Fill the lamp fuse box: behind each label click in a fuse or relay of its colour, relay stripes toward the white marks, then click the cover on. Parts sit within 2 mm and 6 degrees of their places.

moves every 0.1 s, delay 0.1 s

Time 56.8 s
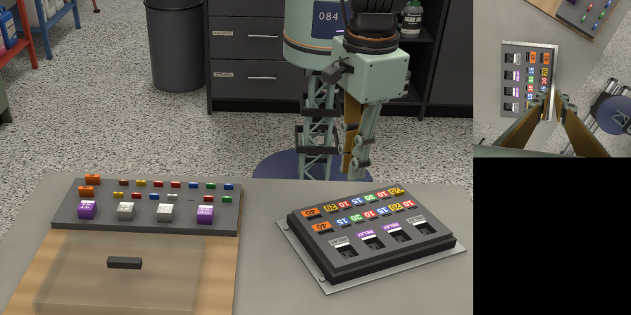C533 R550638456501600500470500595016e555462531

R446498505501507501500
R446499505501507501500
R446500505500507501500
R446501506500508501500
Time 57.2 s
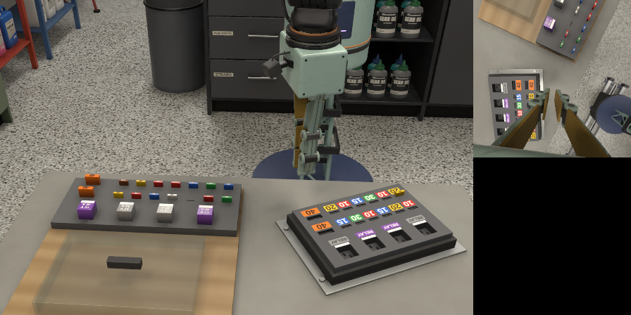C533 R526637458501600500480500598016e540463533

R446501506500508502500
R446501506500508502500
R447502506500507501500
R446503505500507501500
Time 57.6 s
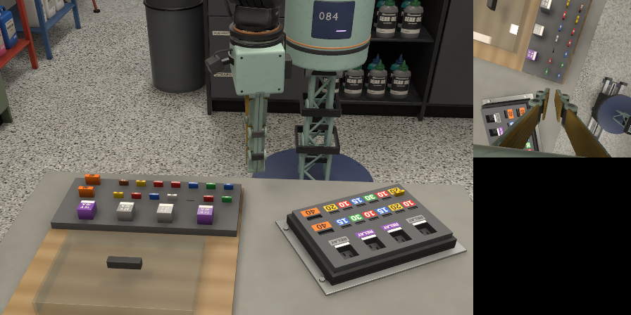C533 R506637460501600500490500600016e529465535

R446504505500507501500
R447506505499506502500
R447508506499505502500
R449509505500504501500
